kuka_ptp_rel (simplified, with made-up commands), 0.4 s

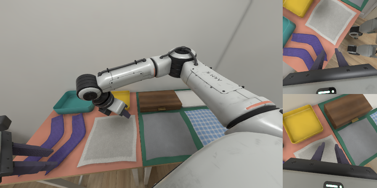R joints 97 18 -98 101 81 -104 142, 459 -127 881, 19 -38 -90, -88 -48 2, 44. L joints 88 61 -82 125 94 -78 -11, 395 171 898, 11 -28 -95, -96 -27 -4, 44. Torso joints 294. Base. Head -31 39. Camera 143 -44 1273, 66 -40 -64, -51 -86 0

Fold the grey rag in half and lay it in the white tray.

R: PTP_REL {A1 3.57, A2 -10.59, A3 -4.72, A4 -11.45, A5 6.19, A6 2.30, A7 5.19}
L: PTP_REL {A1 -3.66, A2 -2.60, A3 -0.82, A4 2.74, A5 -5.54, A6 8.65, A7 10.92}
